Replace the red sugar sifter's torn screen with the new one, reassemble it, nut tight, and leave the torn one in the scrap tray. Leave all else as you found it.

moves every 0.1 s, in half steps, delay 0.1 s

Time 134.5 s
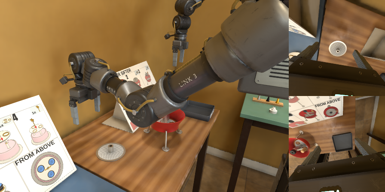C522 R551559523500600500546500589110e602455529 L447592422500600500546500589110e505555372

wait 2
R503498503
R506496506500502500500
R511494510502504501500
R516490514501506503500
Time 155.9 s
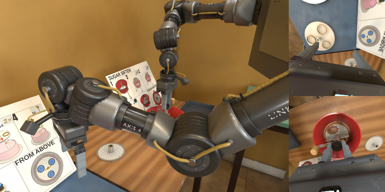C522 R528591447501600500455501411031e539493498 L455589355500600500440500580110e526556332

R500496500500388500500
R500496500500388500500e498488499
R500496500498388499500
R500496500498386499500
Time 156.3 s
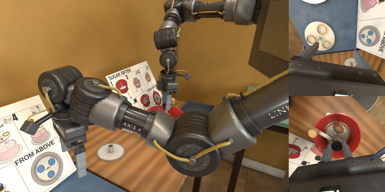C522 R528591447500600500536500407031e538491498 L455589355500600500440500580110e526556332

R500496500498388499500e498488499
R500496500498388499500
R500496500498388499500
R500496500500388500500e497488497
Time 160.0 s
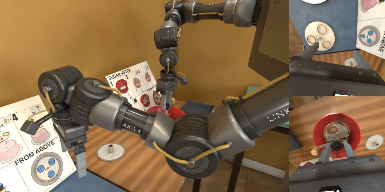C522 R528591447500600500435500424041e539493499 L456589355500600500440500580110e526557332

R500500500500612500500
R500500500500612500500e501506498
R500500500501612498500
R501502498501604498460
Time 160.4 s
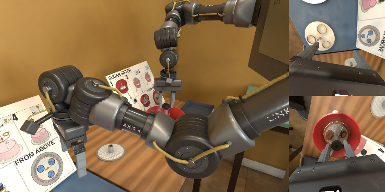C522 R527591447500600500400500496041e540494500 L456589355500600500440500580110e526557332

R501502498500564500500
R500498500500514500500
R499498502500456500500e497488497
R500498500500414500500
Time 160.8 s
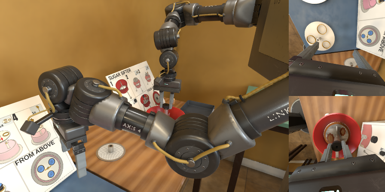C522 R528591447500600500404500529030e540496500 L456589355500600500440500580110e526557332

R500498500500394500500
R499498502500388500500
R499496502500386500500
R499496502500388500500e497488497 Le500498500
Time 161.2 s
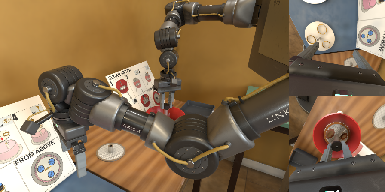C522 R528591447500600500411500454030e540494499 L456589355500600500440500580110e526558332

R499496502500386500500
R500496500500388500500
R500496500499388502500e498486499
R500496500499388502500
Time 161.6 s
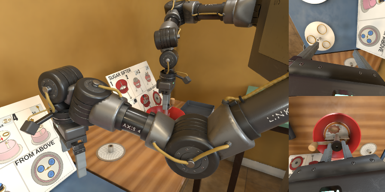C522 R528591447500600500475500403030e539493499 L456589355500600500440500580110e526557332

R500496500500388500500
R500496500500388500500
R500494500500388500500e497486497
R500494500500386500500
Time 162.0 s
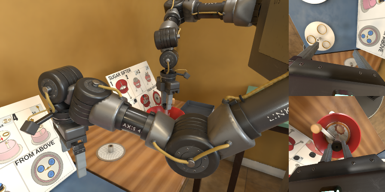C522 R528591447500600500554500416030e538491498 L455589355500600500440500580110e526557332

R500494500500386500500
R500494500500388500500e500490500
R500494500500386500500 Le502502501
R500494500500386500500
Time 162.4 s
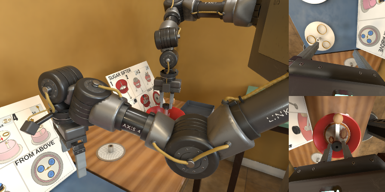C522 R528591447500600500599500484030e538490497 L456589355500600500440500580110e526557332

R500494500500388500500
R500494500500386500500e499488497
R500492500500388500500
R500492500500396500500e499486497
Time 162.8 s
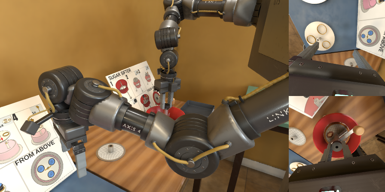C522 R528591447500600500578500562030e537488496 L456589355500600500440500580110e526557332

R500492500500434500500e499488497
R500492500500476500500e500490500
hold
hold
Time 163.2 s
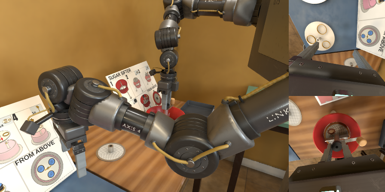C522 R528591447500600500548500588030e537487496 L455589355500600500440500580110e526557332

R500500500
hold
hold
hold
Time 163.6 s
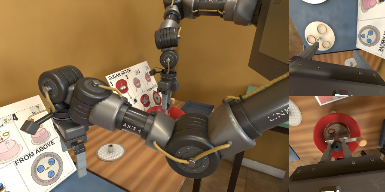C522 R528591447500600500548500588030e537487496 L456589355500600500440500580110e526557332

R500496500500502500511
R500494500500512500500
R500494500500550500500
R500494500500590500500
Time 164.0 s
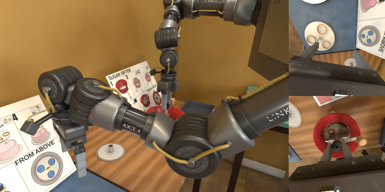C522 R527591447500600500555500583039e537487496 L455589355500600500440500580110e526557332

R502498501501608498500
R502500501501612498500e502504501 Le500500500
R500502500500612500500
R500502500500610500500
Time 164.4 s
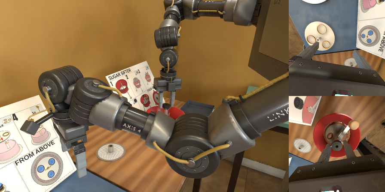C522 R528590447500600500598500520041e538488497 L456589355500600500440500580110e526557332

R502500501500610500500e501506503 Le498500499
R500500500500612500500
R501500498500612500500
R500500500500614500500
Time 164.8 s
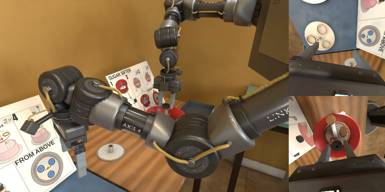C522 R527591447500600500581500442041e538489498 L456589355500600500440500580110e526557332

R500500500500612500500e500504500
R500500500500612500500
R501500498500610500500
R500500500500612500500
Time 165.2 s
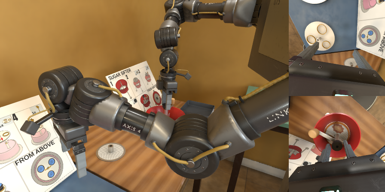C522 R528591447500600500513500401041e539491499 L456589355500600500440500580110e526557332

R502500501501614498500e500504500
R502500501501612498500
R500500500500612500500
R500502500500612500500e502508501
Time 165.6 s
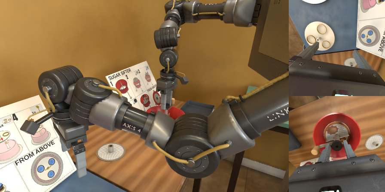C522 R528591447500600500435500424041e539493499 L456589355500600500440500580110e526557332

R500500500500612500500
R500500500500612500500
R500500500500612500500e501506498
R501500498501604498460
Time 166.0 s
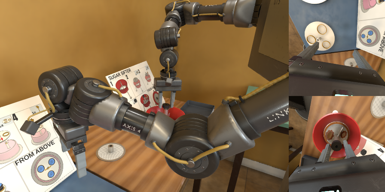C522 R528591447500600500400500496041e540494500 L455589355500600500440500580110e526557332

R501500498500564500500
R500500500500514500500
R500500500500456500500
R500498500500416500500
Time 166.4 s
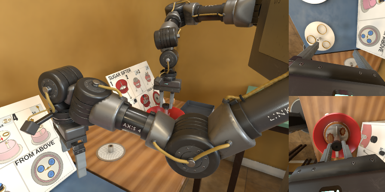C522 R528591447500600500404500528031e540495500 L456589355500600500440500580110e526557332

R500498500500396500500e497490497
R500498500500388500500
R500498500500386500500
R500498500500388500500e497488497 Le500496500
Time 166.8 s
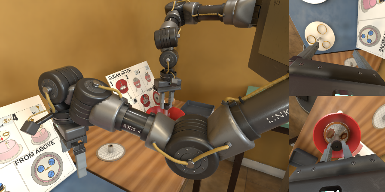C522 R528591447500600500412500453031e540494499 L456589355500600500440500580110e526558332

R500498500500390500500
R500498500500388500500
R500496500500388500500
R500496500500388500500e498488499
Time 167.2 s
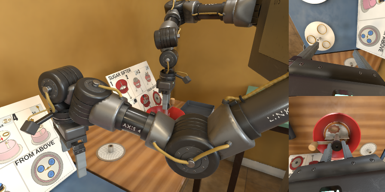C522 R528591447500600500475500403031e539493499 L456589355500600500440500580110e526557332

R500496500499388502500
R500496500500386500500e498486499
R500496500500388500500
R500496500500388500500
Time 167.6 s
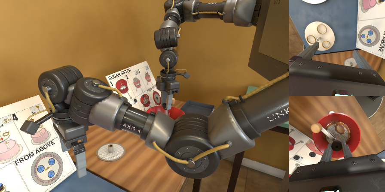C522 R528591447500600500555500416031e538491498 L455589355500600500440500580110e526557332

R500496500500388500500e497484497
R500494500500386500500
R500494500500386500500
R499494502500388500500
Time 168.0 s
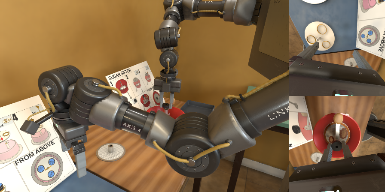C522 R528591447500600500599500484031e538489497 L455589355500600500440500580110e526556332

R499494502500388500500
R499494502500388500500e500486500
R499494502500386500500
R500496500500394500500
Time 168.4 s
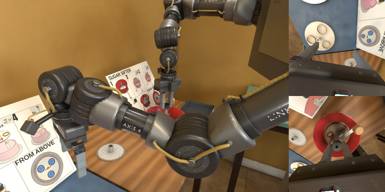C522 R528590447500600500579500562031e538488497 L456589355500600500440500580110e526557332

R500500500500434500500
R500500500500474500500
hold
hold
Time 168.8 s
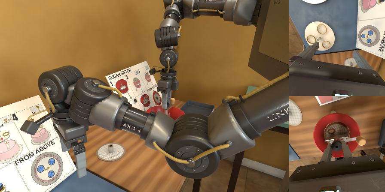C522 R528590447500600500548500588031e537487497 L456589355500600500440500580110e526557332

R500486500
R499472497500502500500
R489468483500508500500e491470484
R478478465500518500500e476476464
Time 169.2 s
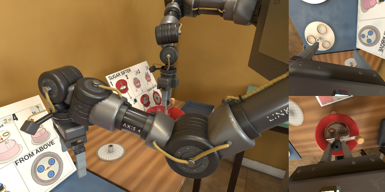C522 R527587447500600500549500587031e538485497 L455589355500600500440500580110e526557332

R461502442500526500500
R448526425500532500500
R442544417500536500500
R440552416500538500500
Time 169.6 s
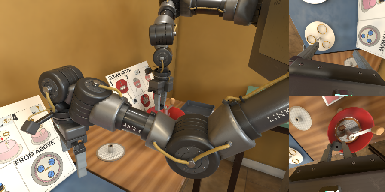C522 R518588434500600500566500575031e530484485 L456589355500600500440500580110e526557332

R442558417499538502500
R446562418499538502500
R448568423499538502500
R450574430499538502500
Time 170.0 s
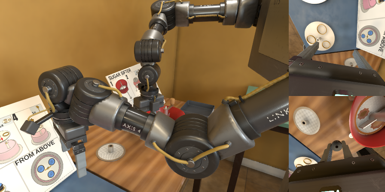C522 R506601416501600500584499554031e522496466 L456589355500600500440500580110e526557332

R456586438499538502500
R465592450499536502500
R479586469499528502500
R491574489499518502500
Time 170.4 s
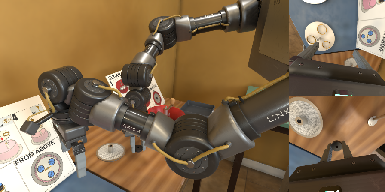C522 R497619403501600500595499530031e520512449 L455589355500600500440500580110e526557332

R498554499501510503500
R499532502
R499514502
hold
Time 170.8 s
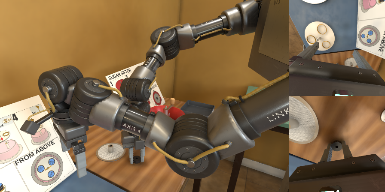C522 R497629403500600500597500523031e522522444 L456589355500600500440500580110e526557332

hold
hold
hold
R499500502500500500513
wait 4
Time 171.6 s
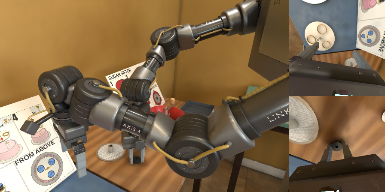C522 R497629403500600500597500524031e522522444 L456589355500600500440500580110e526557332

hold
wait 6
R501502498
hold
hold
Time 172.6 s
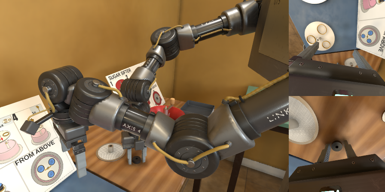C522 R497630403500600500597500524044e522522443 L456589355500600500440500580110e526557332

hold
R502472501500502500494
R502444505500506500500
R512418521500520500500
R526404536498534499500
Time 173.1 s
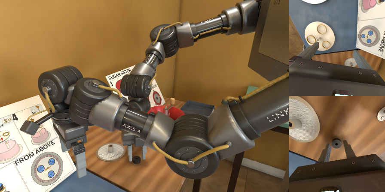C522 R497624403500600500598500522038e521518446 L455589355500600500440500580110e526557332

R540404556498540499500
R551416573501542498500
R557428585501544498500e524448603
R560436589501544498500e531454600
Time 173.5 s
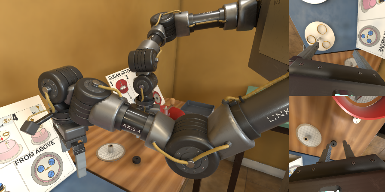C522 R505605414499600500600501495038e522507465 L456589355500600500440500580110e526557332

R565442592501544498500
R565446592501542498500
R562452589501540498500e550446589
R559460582501536498500e548448576
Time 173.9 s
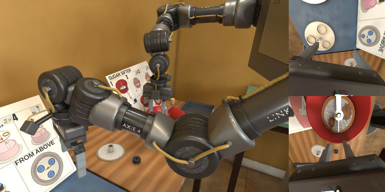C522 R518592433499600500593501464038e531498487 L455589355500600500440500580110e526557332

R545480560501528498500e541474559
R529498538501518498500e528496535
R511504517501508498500
R502502505
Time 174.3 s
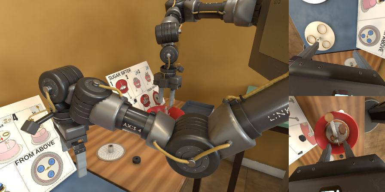C522 R527587446499600500584500445038e540491499 L456589355500600500440500580110e526557332

hold
hold
R500526500
R500556500
